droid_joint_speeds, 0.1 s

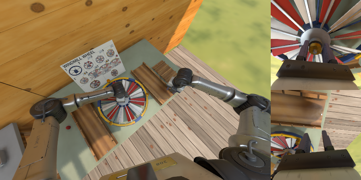R joints 29 62 -47 123 -118 91 99, 384 -321 194, 0 0 -100, -76 -66 -1, 37. L joints 65 20 -101 96 64 -74 -20, 437 31 105, -1 0 -100, 98 -21 -1, 42. Torso joints 484. Base. Head -15 69. Camera 214 -14 801, 35 -9 -93, -26 -97 0

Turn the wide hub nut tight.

[-0.01, 0.00, 0.00, 0.01, 0.00, 0.00, 0.01, 0.61, -0.29, 0.07, 0.37, 0.02, -0.20, -0.22, 2.00, 0.56, 0.000, 0.000, 0.000, 0.00, 0.00, 0.00]
